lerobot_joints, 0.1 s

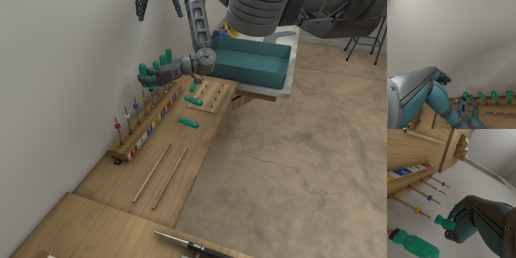R joints 81 12 -125 98 -14 -82 39, 589 -9 217, 87 -48 -13, 48 88 0, 20, tips 15 30 124, 24 65 126, 6 65 125, -10 43 56. L joints 91 23 -78 108 58 -96 79, 514 -7 422, 0 0 -100, -100 0 0, 96, tips 15 12 123, 21 -106 124, 4 -106 125, -13 -107 122. Torso joints 618. Base. Camera 532 822 667, -11 -75 -65, -99 14 0
{"right_j1.pos": 81.5, "right_j2.pos": 12.4, "right_j3.pos": -125.3, "right_j4.pos": 97.6, "right_j5.pos": -14.0, "right_j6.pos": -82.0, "right_j7.pos": 39.0, "right_grip.pos": 21, "right_thumb_x.pos": 15.0, "right_thumb_y.pos": 30.0, "right_thumb_z.pos": 124.0, "right_index_x.pos": 23.5, "right_index_y.pos": 65.1, "right_index_z.pos": 125.5, "right_middle_x.pos": 6.3, "right_middle_y.pos": 64.5, "right_middle_z.pos": 125.1, "right_ring_x.pos": -10.2, "right_ring_y.pos": 42.9, "right_ring_z.pos": 56.0, "left_j1.pos": 91.3, "left_j2.pos": 23.2, "left_j3.pos": -78.1, "left_j4.pos": 107.6, "left_j5.pos": 57.9, "left_j6.pos": -96.2, "left_j7.pos": 79.2, "left_grip.pos": 100, "left_thumb_x.pos": 15.1, "left_thumb_y.pos": 12.0, "left_thumb_z.pos": 123.1, "left_index_x.pos": 21.1, "left_index_y.pos": -105.7, "left_index_z.pos": 124.2, "left_middle_x.pos": 4.0, "left_middle_y.pos": -106.3, "left_middle_z.pos": 125.3, "left_ring_x.pos": -12.5, "left_ring_y.pos": -106.9, "left_ring_z.pos": 121.6, "t1.pos": 617.9, "forward.pos": 0.0, "left.pos": 0.0, "turn_left.pos": 0.0}

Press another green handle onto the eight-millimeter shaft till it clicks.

{"right_j1.pos": 81.2, "right_j2.pos": 13.0, "right_j3.pos": -125.5, "right_j4.pos": 96.0, "right_j5.pos": -15.3, "right_j6.pos": -79.6, "right_j7.pos": 40.1, "right_grip.pos": 5, "right_thumb_x.pos": 16.9, "right_thumb_y.pos": 46.4, "right_thumb_z.pos": 118.9, "right_index_x.pos": 22.6, "right_index_y.pos": 55.5, "right_index_z.pos": 122.6, "right_middle_x.pos": 5.5, "right_middle_y.pos": 56.7, "right_middle_z.pos": 122.2, "right_ring_x.pos": -10.2, "right_ring_y.pos": 43.4, "right_ring_z.pos": 56.1, "left_j1.pos": 91.3, "left_j2.pos": 23.2, "left_j3.pos": -78.1, "left_j4.pos": 107.7, "left_j5.pos": 57.9, "left_j6.pos": -96.2, "left_j7.pos": 79.2, "left_grip.pos": 100, "left_thumb_x.pos": 15.1, "left_thumb_y.pos": 12.0, "left_thumb_z.pos": 123.1, "left_index_x.pos": 21.1, "left_index_y.pos": -105.7, "left_index_z.pos": 124.2, "left_middle_x.pos": 4.0, "left_middle_y.pos": -106.3, "left_middle_z.pos": 125.3, "left_ring_x.pos": -12.5, "left_ring_y.pos": -106.9, "left_ring_z.pos": 121.6, "t1.pos": 618.1, "forward.pos": 0.1, "left.pos": 0.1, "turn_left.pos": 0.0}
